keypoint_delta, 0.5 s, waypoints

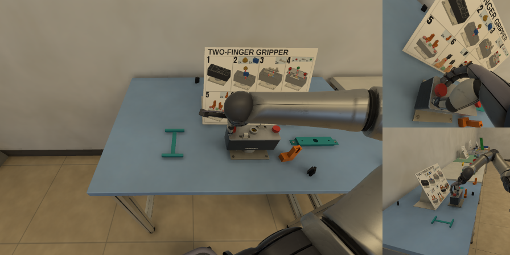R 137 425 369, 0 100 0, 43 0 90, 31, tips 12 17 104, 20 61 105, 6 61 105, -8 34 55. Base. Head -20 49. Camera 539, 0 75 66, 100 0 0

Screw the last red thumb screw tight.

R501501500544500495454500505t500500500i500500500m500500500r500500500 B500500500
